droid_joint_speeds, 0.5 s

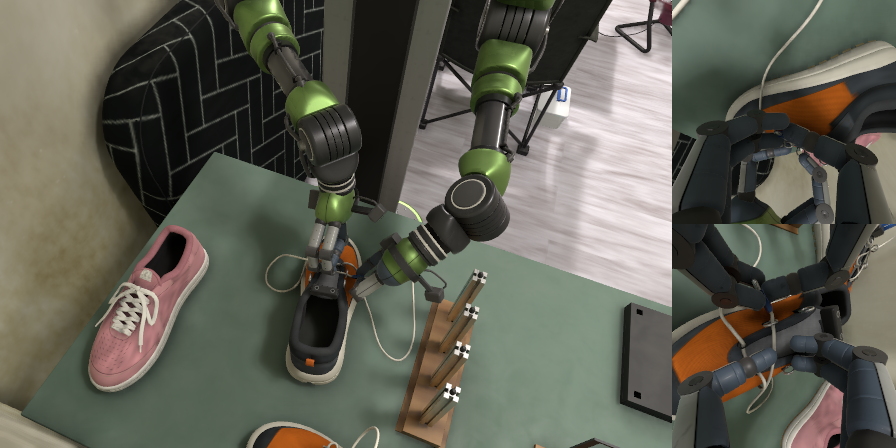R joints -38 -9 98 5 -79 44, 443 7 92, 71 6 -70, 70 -21 69, 13, tips 0 -16 129, 12 14 131, -12 14 131. L joints -3 -11 94 55 -49 141, 443 64 84, -1 -51 -86, 89 -40 23, 0, tips 0 8 129, 12 -4 129, -12 -7 130. Torso joints 773. Base. Camera 810 71 790, -55 -8 -83, -22 98 4

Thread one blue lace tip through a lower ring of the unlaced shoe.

[0.00, 0.00, 0.00, 0.00, 0.00, 0.00, 0.90, 0.000, 0.000, 0.000, 0.000, 0.000, 0.000, 0.000, 0.000, 0.000, 0.04, 0.01, 0.00, 0.01, -0.04, -0.03, 1.00, 0.000, 0.000, 0.000, 0.000, 0.000, 0.000, 0.000, 0.000, 0.000, 0.000, 0.000, 0.000, 0.000]
